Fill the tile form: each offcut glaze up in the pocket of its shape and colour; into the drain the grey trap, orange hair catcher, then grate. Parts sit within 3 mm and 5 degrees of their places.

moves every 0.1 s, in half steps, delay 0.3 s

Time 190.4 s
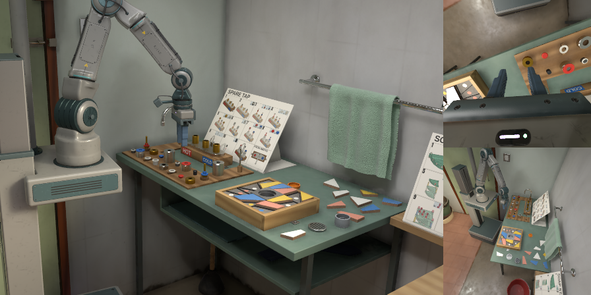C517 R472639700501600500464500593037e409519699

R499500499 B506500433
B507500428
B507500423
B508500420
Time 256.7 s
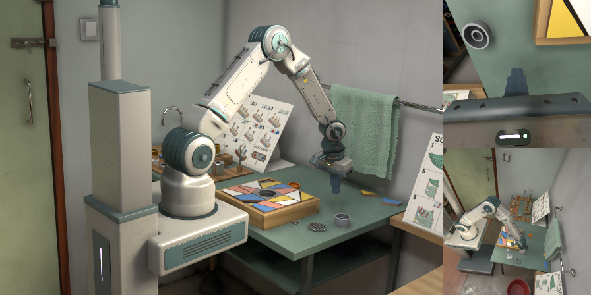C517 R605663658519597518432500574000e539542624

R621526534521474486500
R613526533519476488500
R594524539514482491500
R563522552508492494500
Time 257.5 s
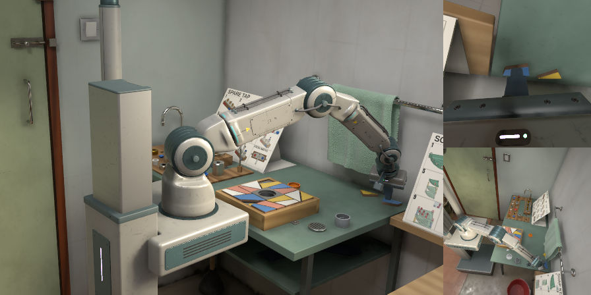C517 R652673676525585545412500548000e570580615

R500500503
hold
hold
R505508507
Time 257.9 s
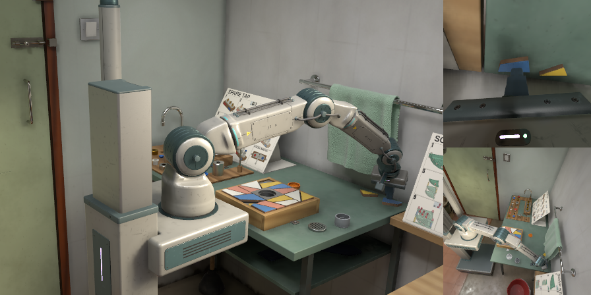C517 R654675680525585546412500548000e570584617

R506516511
R505520510
R499516501
R485506489
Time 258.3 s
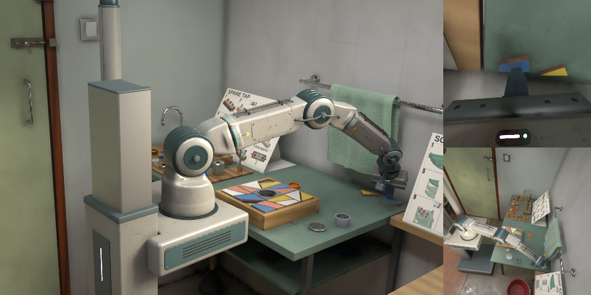C517 R655676682525585546413500548000e570587618

R469506475
R451506461
R438506452
R432504449
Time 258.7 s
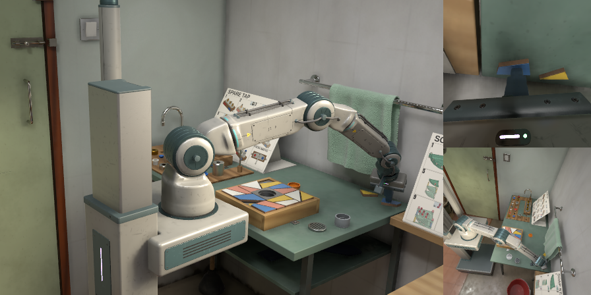C517 R652678680526585546413501548000e570584616

R434504451
R444504457
R457502467
R474492481
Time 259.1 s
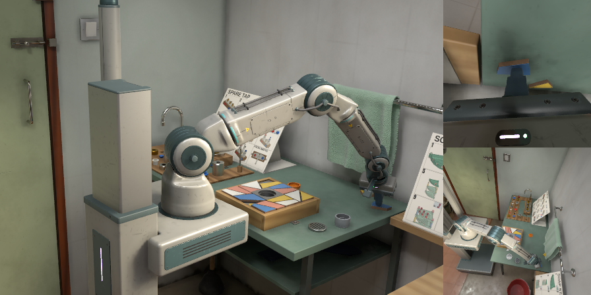C517 R639678670526585546413501549000e569570606

R488484492497498503540
R500486500486496509540e479488556
R507494501472494515540
R509496505461492522540
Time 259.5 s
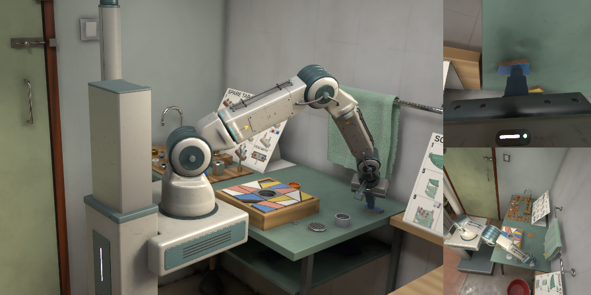C517 R634676665525585546412500548000e567565602

R507496501453490525538
R506498500453490522500
R506500500460492517500
R506502500472496513500
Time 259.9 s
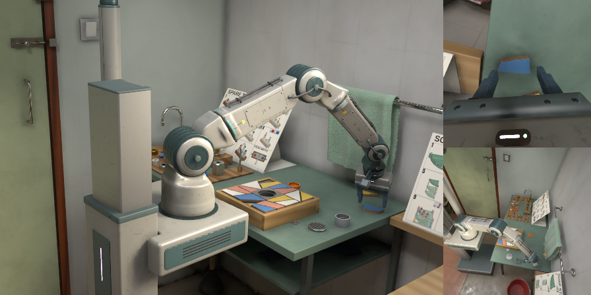C517 R635675665513595527410499544078e563567617

R503504500483498506500
R500504500492498503500
hold
hold
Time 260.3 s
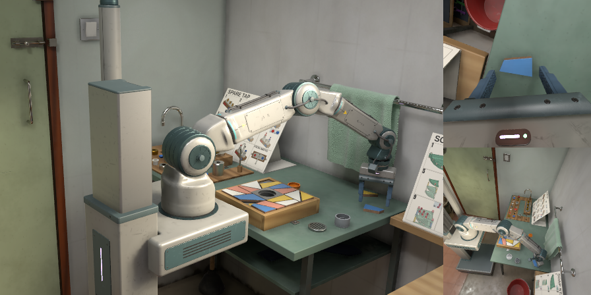C517 R636675666501600502408500540078e562581630

hold
R503510500500502500500
R507520501
R506522500500502500500
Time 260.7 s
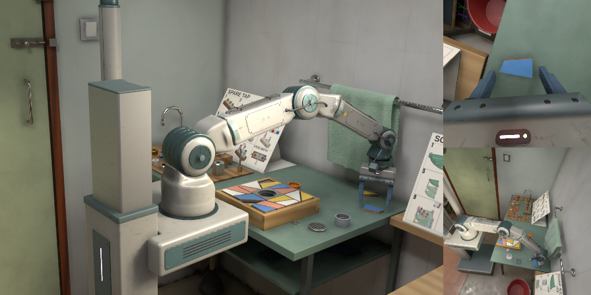C517 R636675666500600500408500539078e563584631

R503516500
R500508500
R500504500500500500497
R500500500500500500497
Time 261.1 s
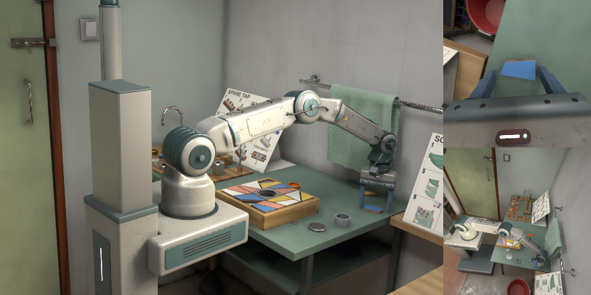C517 R637679666500600500408500540078e564587631

R500500500500500500497
hold
R500500500500500500497
hold
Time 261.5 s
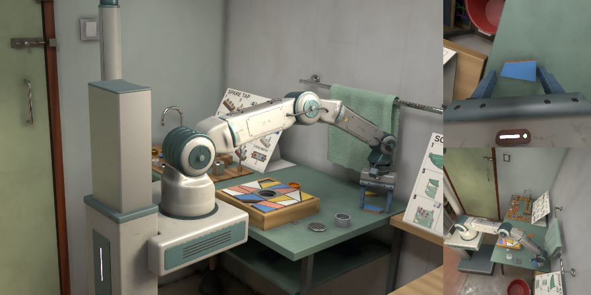C517 R637680666500600500408500540072e564588631

R500500500500500500497
hold
R500500500500500500497
hold
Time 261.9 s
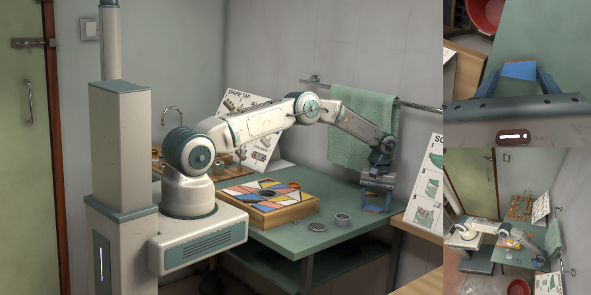C517 R637680666500600500408500540066e564588631

R500498500500500500497
R500486500500500500497
R494474500500502500497
R471468508500518500497
R443470518500538500497
R413468527500556500497
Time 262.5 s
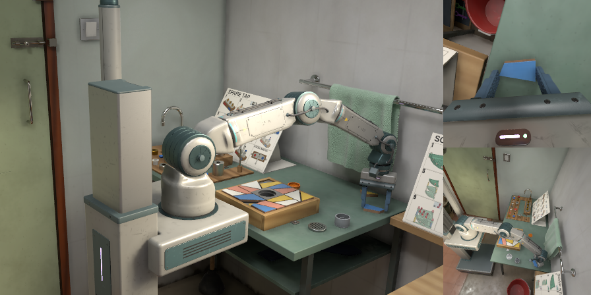C517 R637679666500600500408500540065e564587631

R397464530500568500497
R388462531500572500497
R387464532500574500497
R387466532500574500497
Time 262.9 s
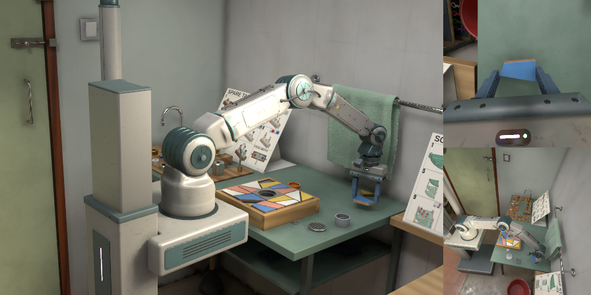C517 R626673669500600500421500562065e556574635

R386468534500574500497e406448538
R386472534499574501497
R386478534499576501497
R387488532500576500497
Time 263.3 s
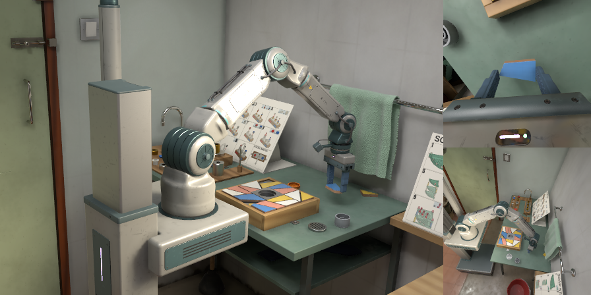C517 R599664676501600500471500596065e532554645

R386498534500576500497
R384504535501576501497
R387506532501574501500
R401506529500566500497
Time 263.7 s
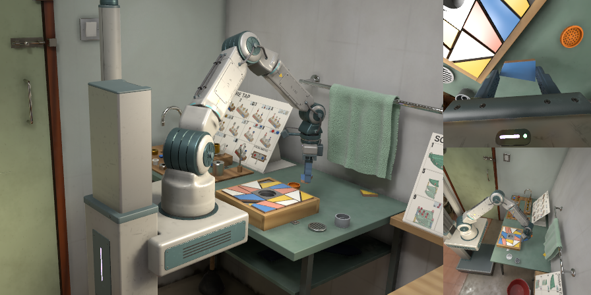C517 R578660682501600500519500598065e517548649

R419508524500552500500
R448514515500534500500
R475518507500518500500
R492512503500508500497
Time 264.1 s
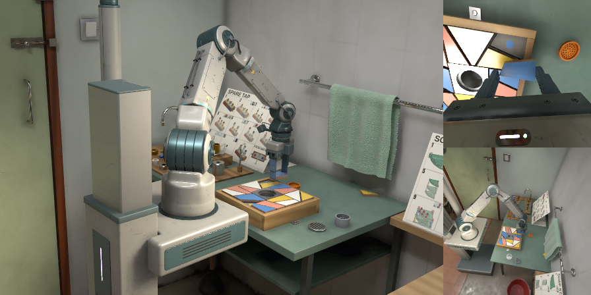C517 R554661689500600500566500575065e498546653

hold
hold
R501500499
hold
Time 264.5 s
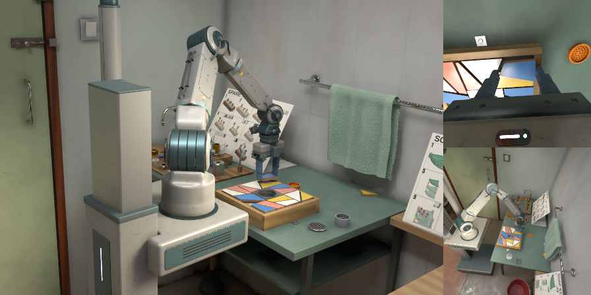C517 R546665691500600500578500563065e492547655

R499506501500502500500
R499510501
R499512501
R500512500
